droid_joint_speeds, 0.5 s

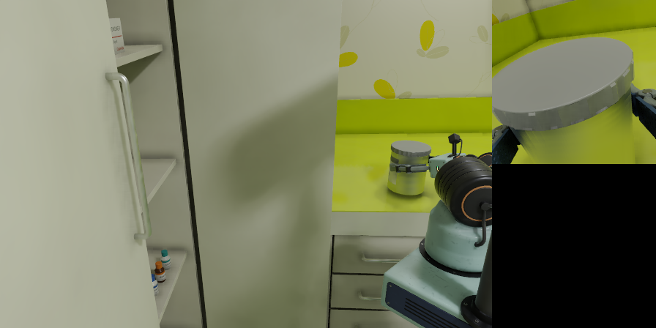R joints 137 87 73 126 -52 0 -45, 377 -416 1054, 95 -18 -27, -18 -98 0, 114. Torso joints 442. Camera -214 743 1559, 72 -58 -38, -64 -77 -4

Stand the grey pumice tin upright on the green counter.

[-0.01, 0.00, -0.01, 0.00, 0.00, -0.01, 0.00, 0.24, 0.000]
